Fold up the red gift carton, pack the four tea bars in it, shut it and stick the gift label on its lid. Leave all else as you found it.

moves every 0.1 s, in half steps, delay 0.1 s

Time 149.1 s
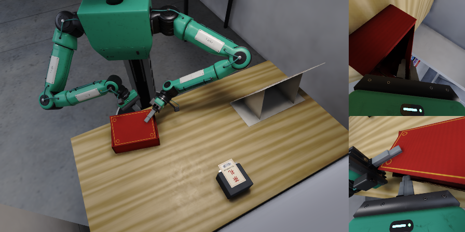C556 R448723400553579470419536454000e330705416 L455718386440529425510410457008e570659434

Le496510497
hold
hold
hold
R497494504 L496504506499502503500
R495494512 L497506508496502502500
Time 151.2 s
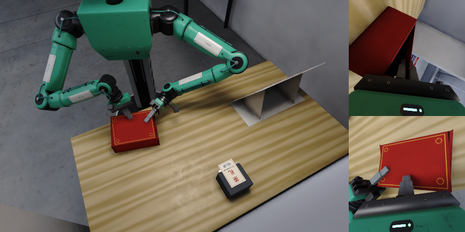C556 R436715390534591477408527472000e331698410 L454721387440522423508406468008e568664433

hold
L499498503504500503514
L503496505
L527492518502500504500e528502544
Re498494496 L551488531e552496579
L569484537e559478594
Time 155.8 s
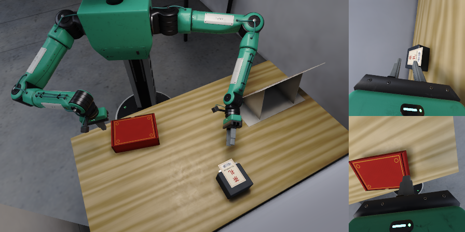C556 R407707370511599502402511482000e319677404 L555709346485531406485593533032e587645475

hold
hold
L496496502
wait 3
L500520496494500496500
L502542490486502494500
L499554485483502493500
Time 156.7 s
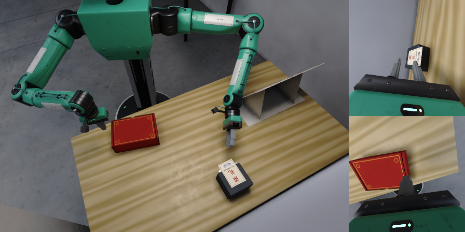C556 R407707370511599502402511482000e319677404 L555712346486528405487594530032e587645474

L498550483486502494500
L493542477487502495500
L491534473489502496500
L491522469492500497500
L494514470
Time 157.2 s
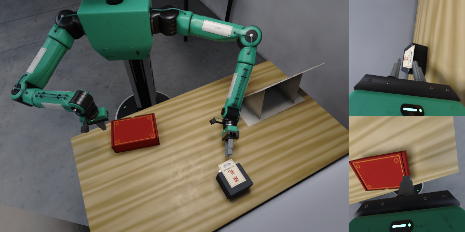C556 R407707370511599502402511482000e319677404 L555724339485517403492598519032e583651460

L494508470
L494504474499500498500
L495500485
hold
hold
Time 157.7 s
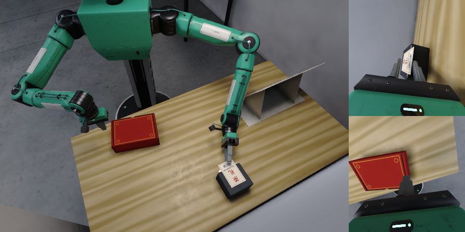C556 R407707370511599502402511482000e319677404 L554726333485516402492598517032e581654453

L499496503500500500468
hold
hold
hold
hold
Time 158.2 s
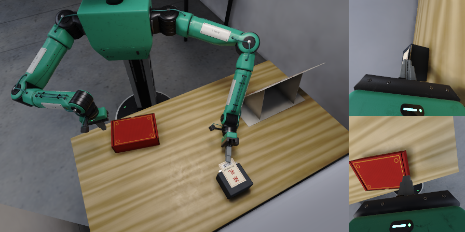C556 R407707370511599502402511482000e319677404 L554726333485516403492598518000e581654453

hold
hold
L499476503
L496452506e509478518
L488420517e517468534
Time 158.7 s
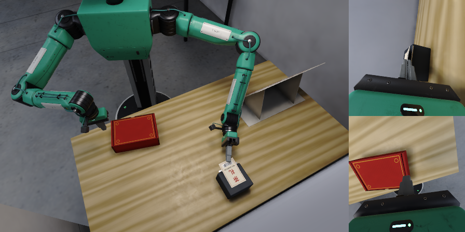C556 R407707370511599502402511482000e319677404 L554723333485516402492598517000e581653454

Re499496498 L471404527
L434422530500502500500
L400450527500504500500
L377480526500506500500
L374488530500508500500
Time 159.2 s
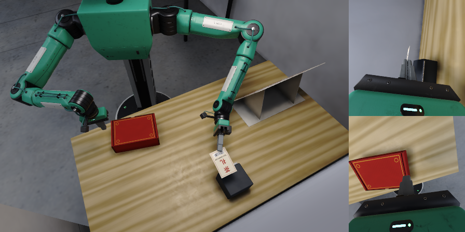C556 R407707370511599502402511482000e318676404 L538706339484517403493598518000e584646462

L378492537498508501500
L380492541498508501500
L381494542500506500500
L379494543499506498500
L380494547500508500500e469504435
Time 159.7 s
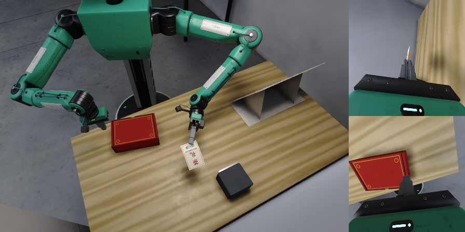C556 R407707370511599502402511482000e318676404 L507705348478517404494598519000e581647453

L382496551500508500500
L383496552498506501500
L384496554498506501500
L388498557500508500500
L389498560500508500500
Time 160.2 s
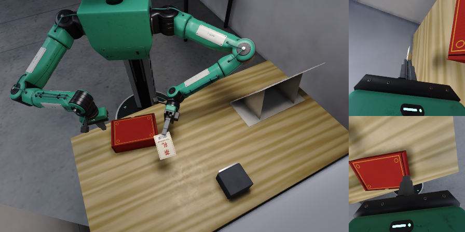C556 R407707370511599502402511482000e318676404 L477705360472516405495598518000e572650435

L388500563500506500500e428534420
L390502567500506500500e419538419
L391504569500508500500
R500498500 L396506570498508501500
R511494495 L406514568498506501500
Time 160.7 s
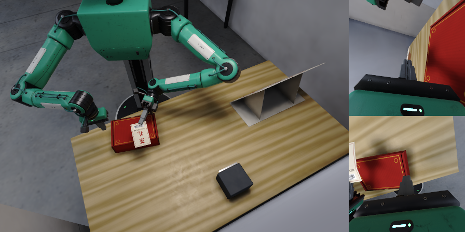C556 R407707370511599502402511482000e319676404 L448706376466517407496598519000e554660416

R523492489 L421522561500504500500
R540492481 L446526544500504500500
R548492475 L470526526
R543494479 L490518512
R529496486
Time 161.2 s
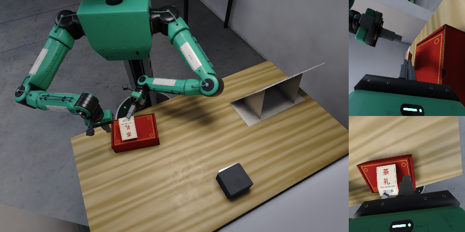C556 R415706365511599502402511482000e326676400 L433712387463516408497598519000e536674407

R513498494
hold
R499500503
hold
hold
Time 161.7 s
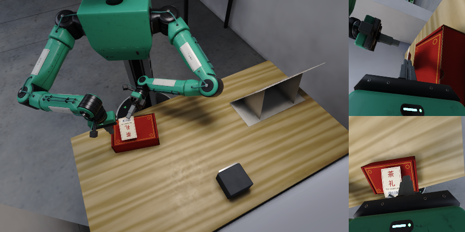C556 R418706364511599502402511482000e330675398 L433712388463516408497598519000e535675407

hold
R501498502 L501500502
L504500503
R501496502
hold
hold
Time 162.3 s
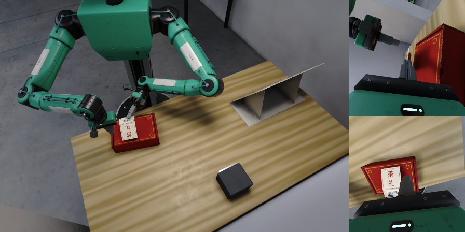C556 R418706364511599502402511482000e330675398 L434712388463516408497598519000e536675407

hold
R531522509 L499516512e496506500
R561546515 L499534521500502500500e495516503
R571558519 L502540521
R560554518 L502536517500502500500
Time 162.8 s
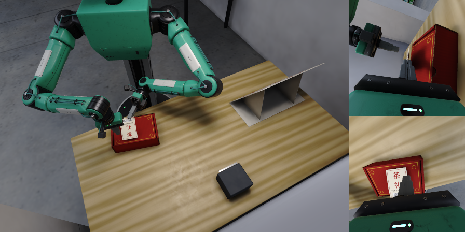C556 R426712366511599502402511482000e335678397 L433717390462516409497598519000e535677408

R544552517 L500530513
R529550515 L498524510
R515542508 L498514505
R504532505
R500520500
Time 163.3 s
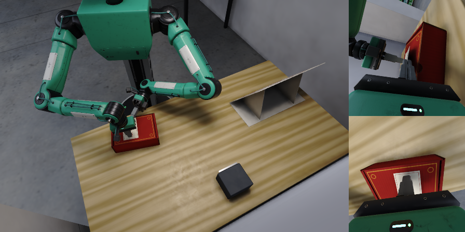C556 R435725369510599502402511482000e343685398 L433723392462516409497598519000e534681409

R499514503
R499508503
hold
hold
L499494503500500500512
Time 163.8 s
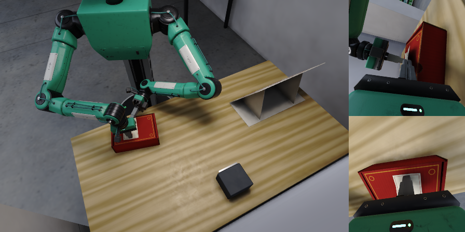C556 R435727369511599501402511482000e343686399 L434723392462517409497598519000e534681409

L499490503
L499490503
L500494504
L509492522
R499504503 L519486540
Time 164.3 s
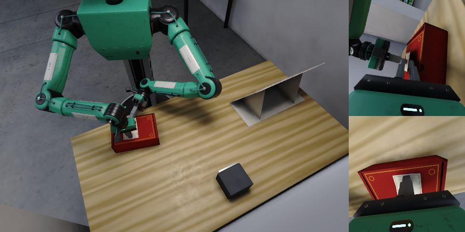C556 R435727369511599501402511482000e343686399 L434722393462517409497598519012e534681409

R499496503 L534480543e526494512
R499486507 L546476535498500501538
R494476525e490490498 L560472522
R491474545e481492502 L572468512
R490492549 L580464508491502504500e599454563
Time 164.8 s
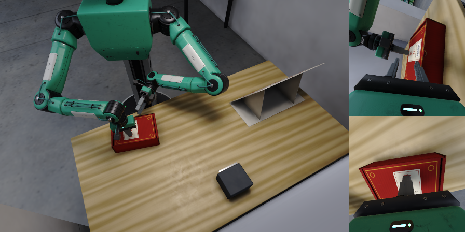C556 R435724372511599502402511482000e342685398 L445716401462516409497598519050e543678413

R492512544 L582464505482504509500e619472602
R495524527 L586466503480506510500e628476636
R498522510 L581466503482508509500e614468643
R499514503 L551478504488506503500e569476596
R498504501 L517492503
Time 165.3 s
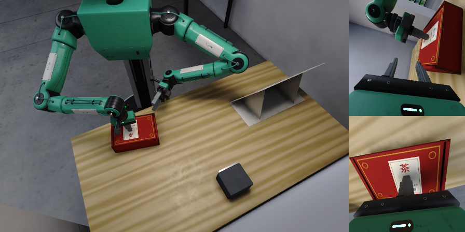C556 R433727379510599502402511482000e339688401 L467707402457501410491599506050e572669441

R498494501
R497484504
R493476523
R491474545
R490490552
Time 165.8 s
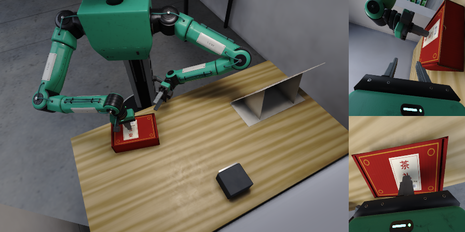C556 R433724382511599502402511482000e339687400 L467707402457501410491599505050e575668446

R491510542
R494526525
R498528510
R499516503
R498506501
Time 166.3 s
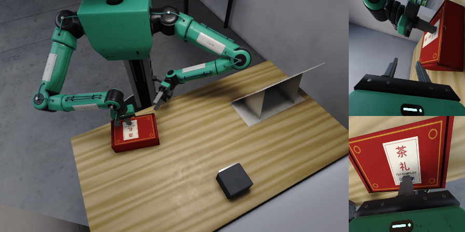C556 R432728389511599502402511482000e336690403 L467707402457501410491599505050e575668446

hold
hold
hold
L498498501
L497498499
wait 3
R496480502
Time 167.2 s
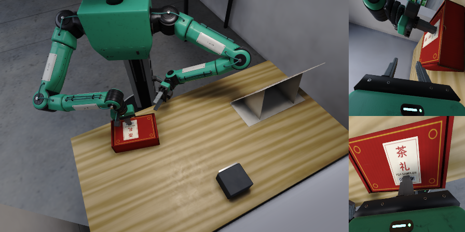C556 R432728389511599502402511482000e336690403 L467707402457501410491599505050e574668445

R493456499499500498540
R478442491497496495540
R457446485498492492540
R435452476497488488532
R422456471496486487500e415470526
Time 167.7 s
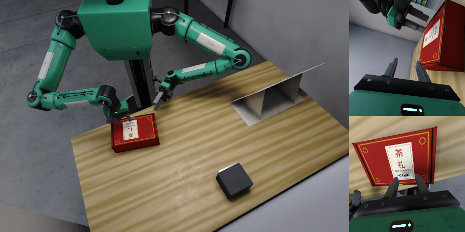C556 R426717386515599501404514478057e331686402 L467707402457501410491599505050e574668445

R417458467495484485500
R417458467493484486500
R417460467493484486500
R417460467495484485500
R417460467495484485500
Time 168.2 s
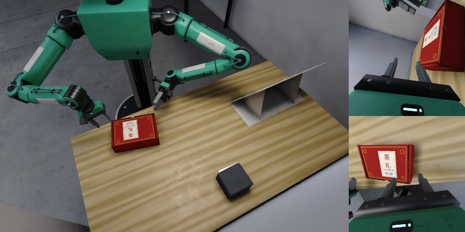C556 R405706377528596498410525463060e309679411 L467707402457501410491599505050e574668445

R423462469496486487500
R451474482496492491500
R482490495
hold
hold
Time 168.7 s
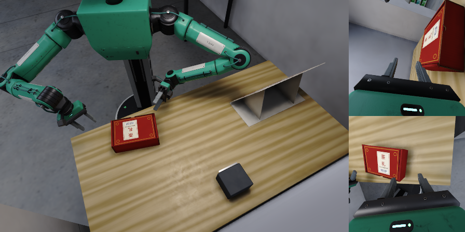C556 R392700371536593498416531455060e297676419 L467707402457501410491599505050e574668445

hold
hold
hold
L499498503
hold
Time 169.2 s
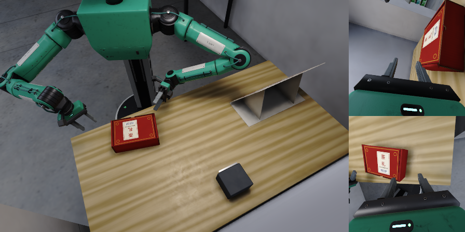C556 R392700371536593498416531455060e297676419 L467707402457501410491599505050e574668445

hold
hold
hold
hold
hold
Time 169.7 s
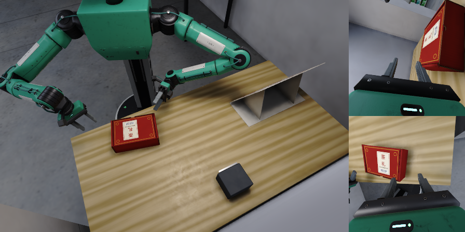C556 R392700371536593498416531455060e297676419 L467707402457501410491599505050e574668445

done
